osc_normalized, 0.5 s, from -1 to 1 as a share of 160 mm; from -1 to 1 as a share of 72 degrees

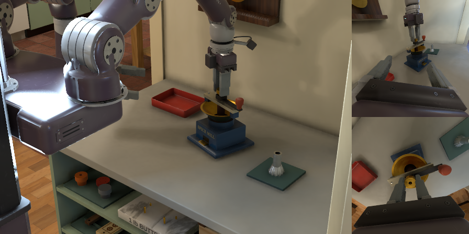R 584 -145 181, 1 0 -100, -47 -88 0, 29. L 478 91 173, 52 -85 -8, -82 -48 -32, 94. Base. Camera -703 -1054 896, 68 57 -46, 64 -77 -2

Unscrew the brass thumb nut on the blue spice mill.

[0.005, -0.001, 0.001, 0.005, 0.000, 0.208, 0.16, 0.000, 0.000, 0.000, 0.000, 0.000, 0.000, -1.00, 0.000, 0.000, 0.000]
